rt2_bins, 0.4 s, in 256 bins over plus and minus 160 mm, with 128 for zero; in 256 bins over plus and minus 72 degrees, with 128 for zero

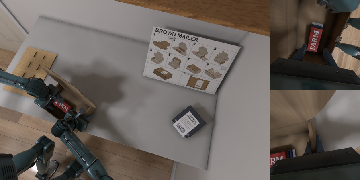R 490 -113 828, 56 1 -83, 0 -100 0, 9. L 445 47 880, 0 0 -100, -100 -1 0, 58. Base. Camera 449 -443 1792, 29 20 -93, 57 -82 0

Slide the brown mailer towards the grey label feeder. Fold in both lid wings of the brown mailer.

0 128 128 128 128 128 128 238 127 128 129 128 128 128 121 128 128 128
